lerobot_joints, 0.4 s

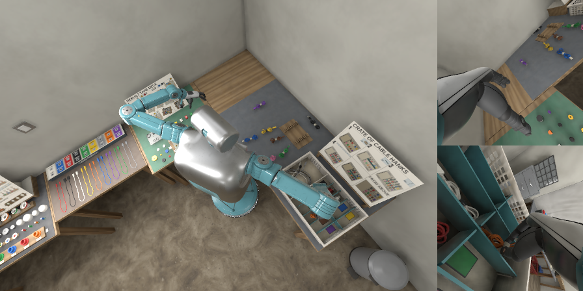R joints 64 102 -124 104 59 -68 135, 23 -610 61, -32 20 -93, -53 -85 0, 3, tips 15 33 124, 16 56 125, 7 45 63. L joints 44 107 -45 133 99 -41 -4, 348 346 308, 0 0 -100, -83 56 0, 96, tips 15 12 123, 21 -106 124, 4 -106 125. Torso joints 374. Base. Camera -209 -330 1450, 27 32 -91, 45 -88 -17
{"right_j1.pos": 64.5, "right_j2.pos": 102.4, "right_j3.pos": -124.0, "right_j4.pos": 103.8, "right_j5.pos": 59.0, "right_j6.pos": -67.8, "right_j7.pos": 134.6, "right_grip.pos": 3, "right_thumb_x.pos": 15.3, "right_thumb_y.pos": 33.0, "right_thumb_z.pos": 124.0, "right_index_x.pos": 16.1, "right_index_y.pos": 56.0, "right_index_z.pos": 125.2, "right_middle_x.pos": 6.8, "right_middle_y.pos": 45.3, "right_middle_z.pos": 62.6, "left_j1.pos": 43.9, "left_j2.pos": 106.6, "left_j3.pos": -44.7, "left_j4.pos": 133.4, "left_j5.pos": 98.7, "left_j6.pos": -41.1, "left_j7.pos": -3.6, "left_grip.pos": 100, "left_thumb_x.pos": 15.2, "left_thumb_y.pos": 12.0, "left_thumb_z.pos": 123.1, "left_index_x.pos": 21.2, "left_index_y.pos": -105.7, "left_index_z.pos": 124.2, "left_middle_x.pos": 4.1, "left_middle_y.pos": -106.2, "left_middle_z.pos": 125.3, "t1.pos": 374.4, "forward.pos": 0.0, "left.pos": 0.0, "turn_left.pos": 0.0}

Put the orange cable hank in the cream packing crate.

{"right_j1.pos": 64.4, "right_j2.pos": 102.6, "right_j3.pos": -124.0, "right_j4.pos": 104.1, "right_j5.pos": 58.8, "right_j6.pos": -67.8, "right_j7.pos": 134.7, "right_grip.pos": 6, "right_thumb_x.pos": 15.7, "right_thumb_y.pos": 30.4, "right_thumb_z.pos": 124.2, "right_index_x.pos": 16.0, "right_index_y.pos": 57.3, "right_index_z.pos": 125.4, "right_middle_x.pos": 6.7, "right_middle_y.pos": 44.5, "right_middle_z.pos": 63.2, "left_j1.pos": 43.8, "left_j2.pos": 106.6, "left_j3.pos": -44.7, "left_j4.pos": 133.4, "left_j5.pos": 98.7, "left_j6.pos": -41.1, "left_j7.pos": -3.6, "left_grip.pos": 100, "left_thumb_x.pos": 15.2, "left_thumb_y.pos": 12.0, "left_thumb_z.pos": 123.1, "left_index_x.pos": 21.2, "left_index_y.pos": -105.7, "left_index_z.pos": 124.2, "left_middle_x.pos": 4.1, "left_middle_y.pos": -106.2, "left_middle_z.pos": 125.3, "t1.pos": 374.4, "forward.pos": 0.2, "left.pos": 0.0, "turn_left.pos": 0.0}
